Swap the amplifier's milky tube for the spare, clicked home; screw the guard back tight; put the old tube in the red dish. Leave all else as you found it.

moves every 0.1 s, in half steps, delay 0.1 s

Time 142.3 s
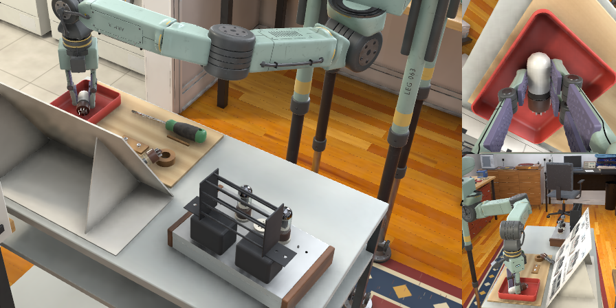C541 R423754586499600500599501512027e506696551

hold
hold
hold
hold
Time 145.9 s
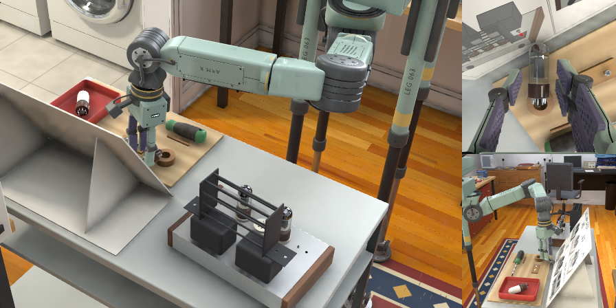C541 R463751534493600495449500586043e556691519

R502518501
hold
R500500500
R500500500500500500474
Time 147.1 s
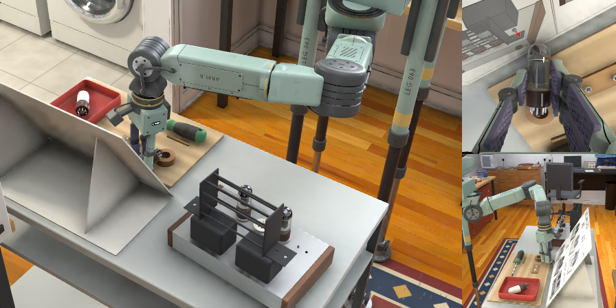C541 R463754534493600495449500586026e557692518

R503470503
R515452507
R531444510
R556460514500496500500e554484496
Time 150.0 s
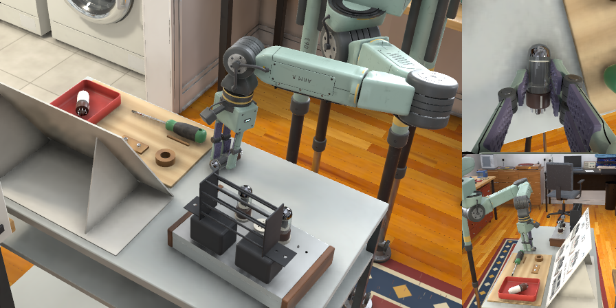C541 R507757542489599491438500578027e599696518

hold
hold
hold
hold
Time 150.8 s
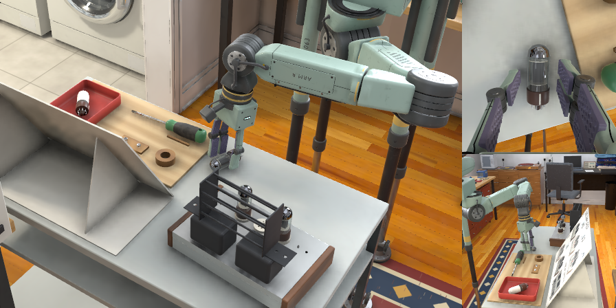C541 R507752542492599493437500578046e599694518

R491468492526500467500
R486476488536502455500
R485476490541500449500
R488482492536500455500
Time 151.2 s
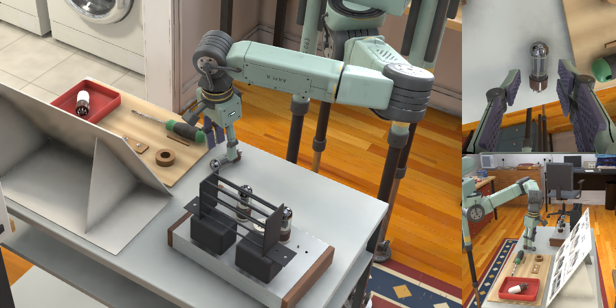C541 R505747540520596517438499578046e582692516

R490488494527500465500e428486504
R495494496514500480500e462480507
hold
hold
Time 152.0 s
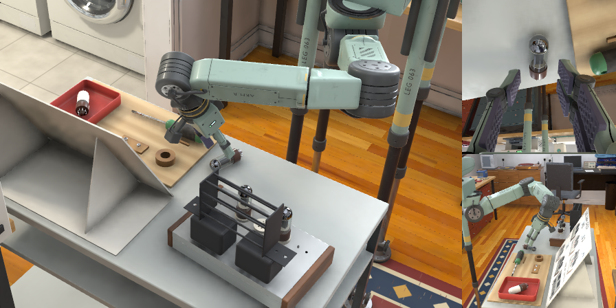C541 R503748539536589529437500578046e572692516

R501544498
R500538500
R500528500
R500514500
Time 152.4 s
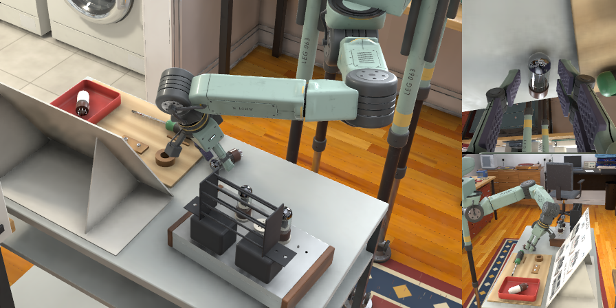C541 R503756538536589529438500578046e572696515

hold
hold
R500500500499500502470
hold
hold
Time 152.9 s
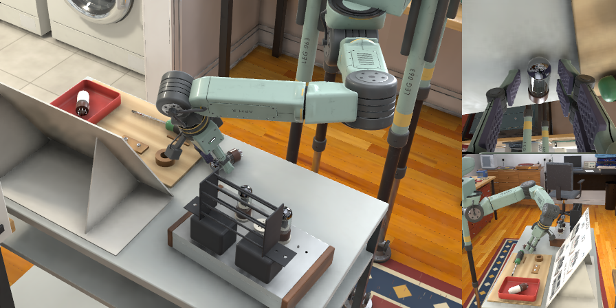C541 R503756539535589528438500578045e572696515

hold
hold
hold
hold
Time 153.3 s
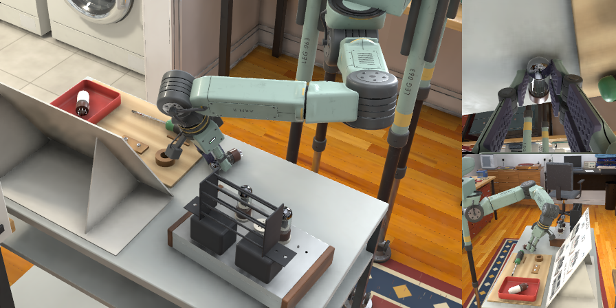C541 R503756538535589528438500578027e572696515

hold
hold
hold
R498480499
R498462499
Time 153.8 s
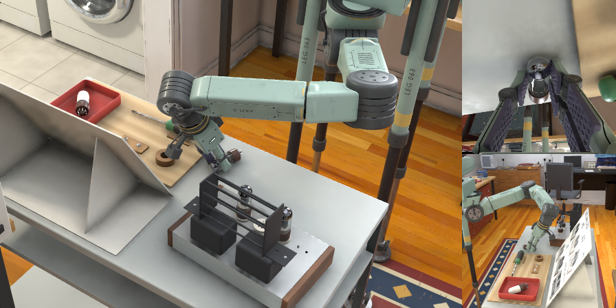C541 R503756538535589528438500578026e572695515

R500454500
R500456500499500502500
R493448502492498509500
R483442504483494520500
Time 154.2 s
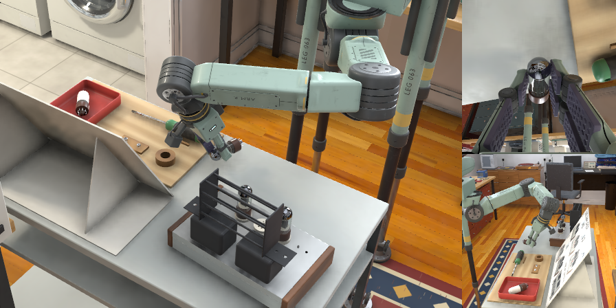C541 R503744538532591526437500578026e573689517

R471440507469488537500
R458442509454484550500e552468513
R451452508446484557500e543504499
R449464507445484555500e524518494
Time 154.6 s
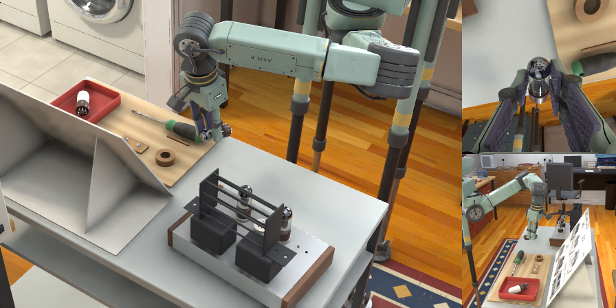C541 R494732540498600497429501571026e582683519

R449470507443482554500e507508498
R450474510440482554500e484506497
R450484510439484550500e457500498
R451498508437484546500e426494503
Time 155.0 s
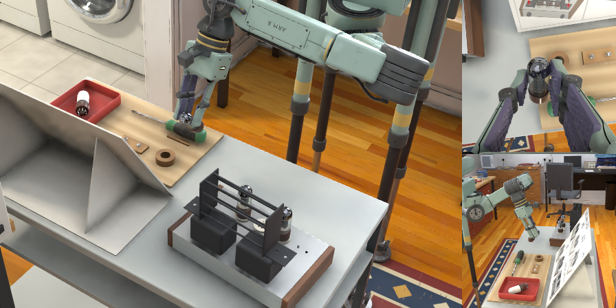C541 R485727541468585458421500562026e579684519

R457516508441484542500e412482511
R465532507450488534500
R479538506468492522500
R492538503484496510500
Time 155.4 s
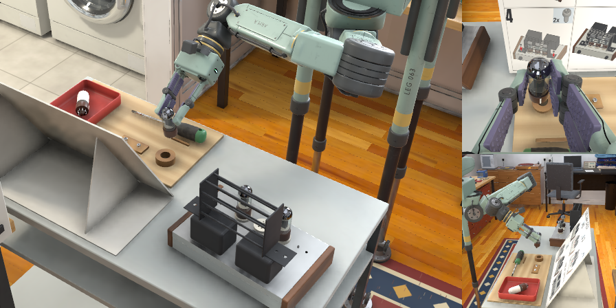C541 R476732543454550427415500553026e561681522

R498524499
hold
R500502500500500500500
hold
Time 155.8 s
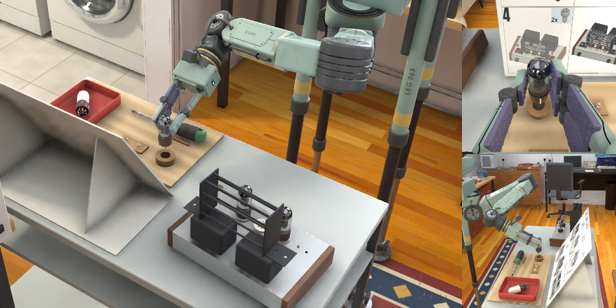C541 R476735543454546424415500552026e558682522

hold
R501512498
R501524498
R500528500
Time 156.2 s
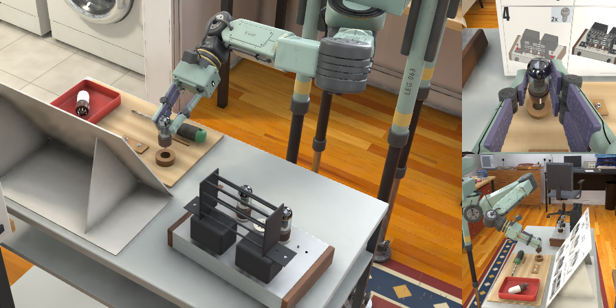C541 R476737543453545424415500552026e557683522

R500524503
R502520501
R500516500
R498514499
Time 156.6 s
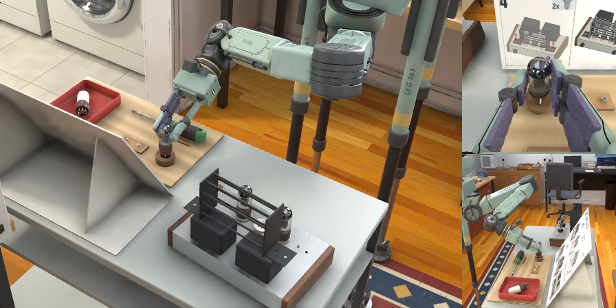C541 R476742543453545424415500552026e555685521

R500512500
hold
R500502500
hold
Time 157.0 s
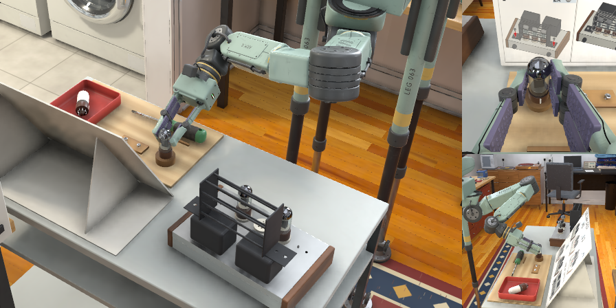C541 R476744543453545424415500552026e555686521

hold
R500500500500500500520
hold
hold
hold
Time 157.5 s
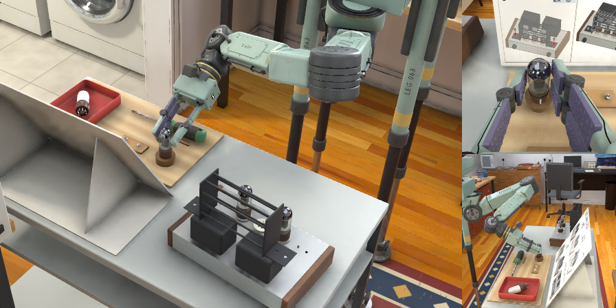C541 R476744543453545424415500552042e555686521

hold
hold
R502498501
R508484512
R516466524
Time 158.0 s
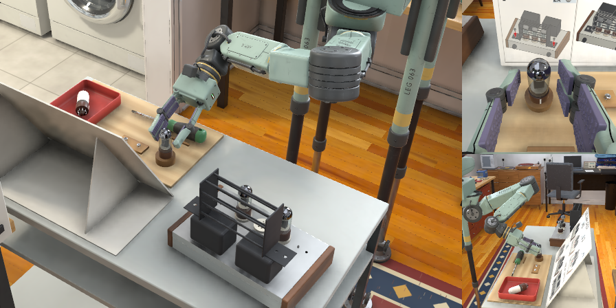C541 R476743544453545424415500552046e555686521

R520444533
R520424535501502498500
R510408522503506497500
R500396506503510497500
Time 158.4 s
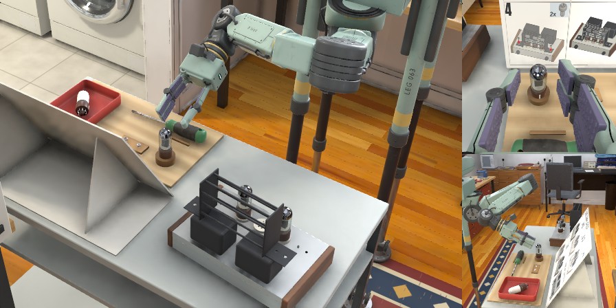C541 R480730551452546425416500554046e559680523

R492394494507516495500
R485398490509526492500
R475410484513540488500
R466426479518554482500
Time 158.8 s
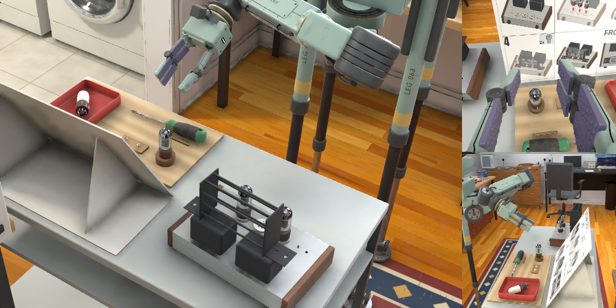C541 R477706549442555440428501570046e574681521

R461462472518568476500
R458502469516574472500e516594469
R458538466513576469500e488594474
R463562469510572469500e474582481
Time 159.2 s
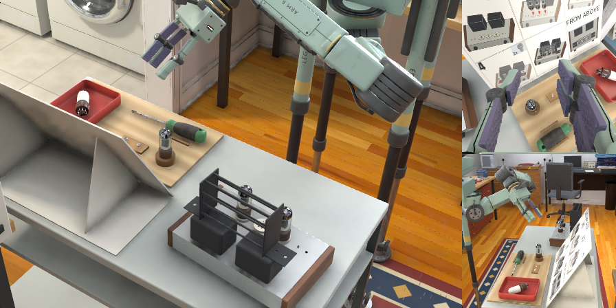C541 R468704543436574482473501596046e578698514

R483574477504558474500e482566487
R505574488500546479500
R527566499497550479500
R539552507495554475500
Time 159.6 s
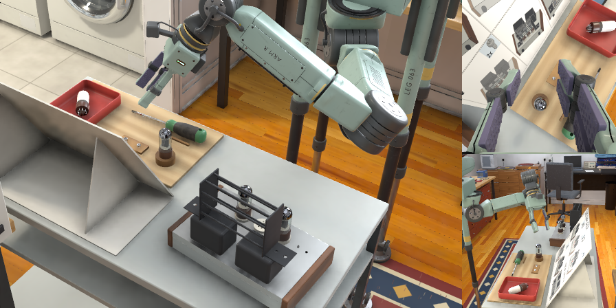C541 R467717540446584505509500600046e576711512

R532542509494544479500
R518532507496526486500
R509520502498512493500
hold
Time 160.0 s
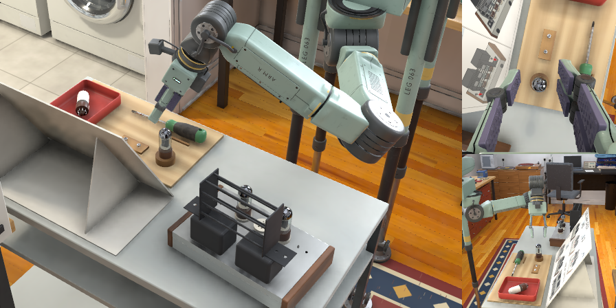C541 R473726541461591516536500593046e575713512

hold
R500500500500500500500
R500504500
R500522500
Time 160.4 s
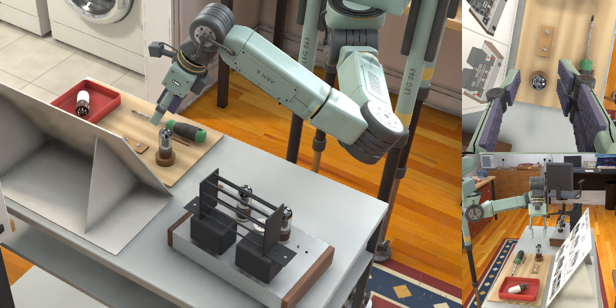C541 R473727541461591516537500593046e575713512

R500544500
R501568498
R501582498e516554500
R500574500e509550502
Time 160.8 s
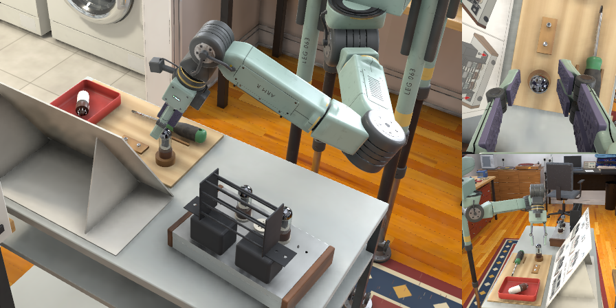C541 R474740541461591515537500593046e578722512

R500552500
R502526501
hold
hold
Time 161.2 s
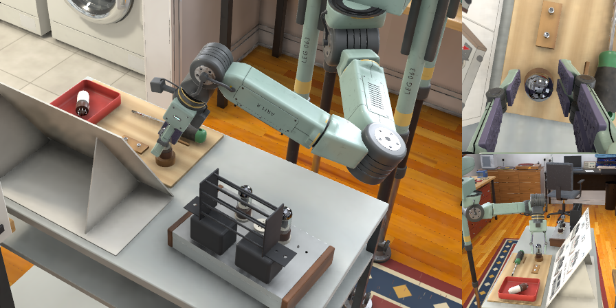C541 R474747541461591516537500593046e579726512

R500500500500500500473
hold
hold
hold
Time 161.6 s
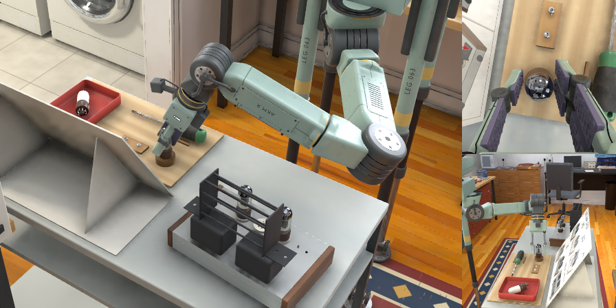C541 R474747541460591516537500593028e579726512

hold
hold
hold
hold
R500486500500500500490
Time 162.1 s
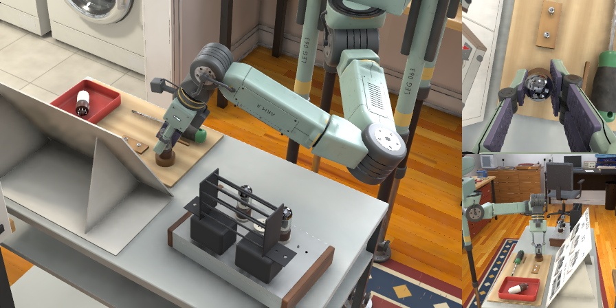C541 R474747541461591516537500593027e579726512

R500468500
R504448495
R510434488500502500500
R527428468500506500500
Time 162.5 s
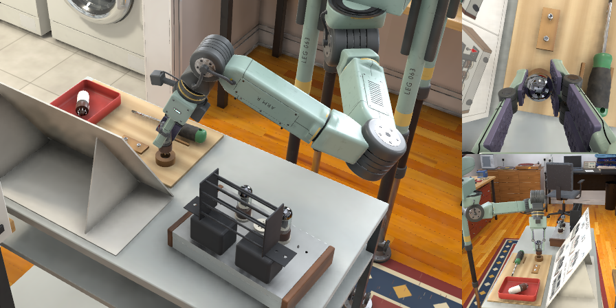C541 R474739540461591516537500593027e578721512

R546428450500508500500
R557440436500508500500
R563452430500508500500
R565462427500510500500
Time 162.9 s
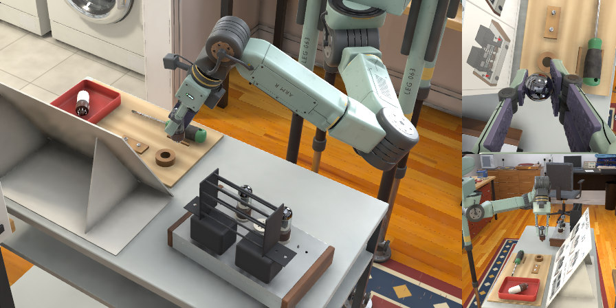C541 R484725529461590518542500591027e587716513

R568466424500510497500e550472509
R568468424500510497500e559454514
R566470425500510500500e557450517
R566472422500510500500e550450519
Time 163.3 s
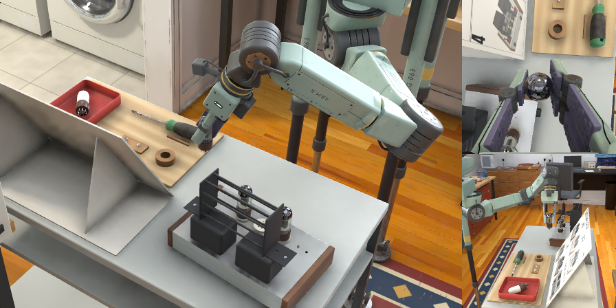C541 R499718513463591521549500587026e598708515

R568476421498510499500e547450522
R569482422498510499500e536452520
R569490422500510500500e528454519
R564506425500510500500e524474515
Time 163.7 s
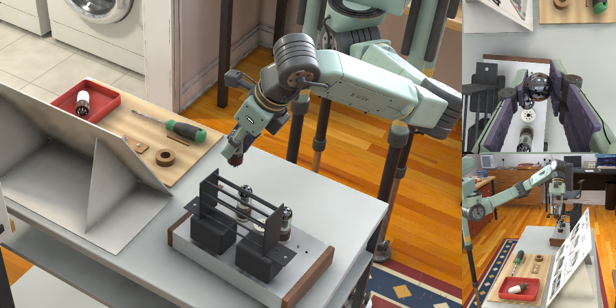C541 R514713496465591524556500583026e607698520

R555524436497508500500e519482511
R535536459498504499500e516494509
R518536479498502499500
R506524492
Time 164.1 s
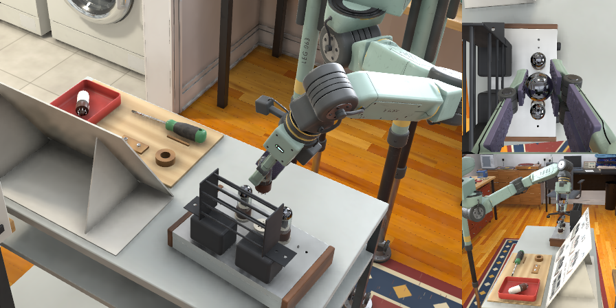C541 R524718484466590526560500580026e610697521

R501508498
hold
R499500502
hold
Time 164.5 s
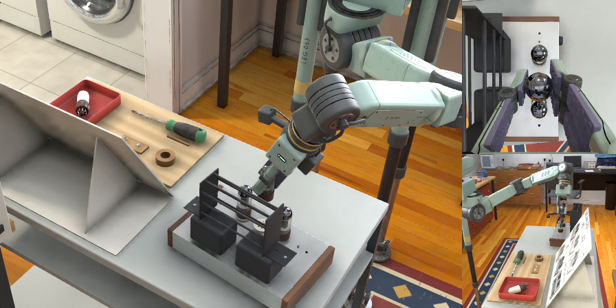C541 R524720484466591525560500580026e610698521

hold
R500522500
R500546500
R500562500
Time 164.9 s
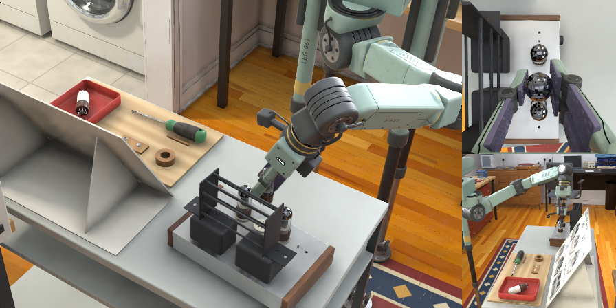C541 R524725484466591525560500580026e612701521

R500568500
R500556500
R500538500
R500518500
